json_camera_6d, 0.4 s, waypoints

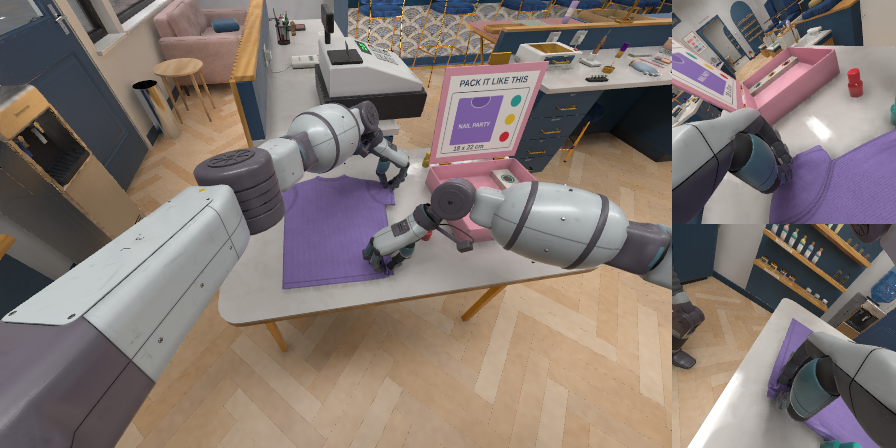R 135 111 693, 0 64 77, -100 6 -5, 9, tips 22 46 151, 30 74 153, 6 76 153. L 181 -137 879, -1 64 77, -100 3 -4, 0, tips 22 -49 152, 30 -69 154, 6 -69 153. Base. Head -5 50. Camera 623, 0 -64 -77
{"right": {"position": [0.135, 0.111, 0.693], "rotation": [0.080, 0.765, -0.639, -0.997, 0.059, -0.053], "gripper": 0.009, "thumb": [0.022, 0.046, 0.151], "index": [0.030, 0.074, 0.153], "middle": [0.006, 0.076, 0.153]}, "left": {"position": [0.181, -0.137, 0.879], "rotation": [0.048, 0.771, -0.636, -0.999, 0.032, -0.036], "gripper": 0.000, "thumb": [0.022, -0.049, 0.152], "index": [0.030, -0.069, 0.154], "middle": [0.006, -0.069, 0.153]}, "base": [0.000, 0.000, 0.000], "head": [-0.087, 0.874]}

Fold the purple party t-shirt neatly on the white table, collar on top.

{"right": {"position": [0.136, 0.111, 0.693], "rotation": [0.079, 0.764, -0.640, -0.997, 0.068, -0.043], "gripper": 0.007, "thumb": [0.022, 0.047, 0.150], "index": [0.030, 0.073, 0.153], "middle": [0.006, 0.075, 0.153]}, "left": {"position": [0.180, -0.139, 0.875], "rotation": [0.052, 0.770, -0.636, -0.999, 0.038, -0.036], "gripper": 0.000, "thumb": [0.022, -0.055, 0.150], "index": [0.030, -0.064, 0.153], "middle": [0.006, -0.068, 0.153]}, "base": [0.000, 0.000, 0.000], "head": [-0.086, 0.874]}
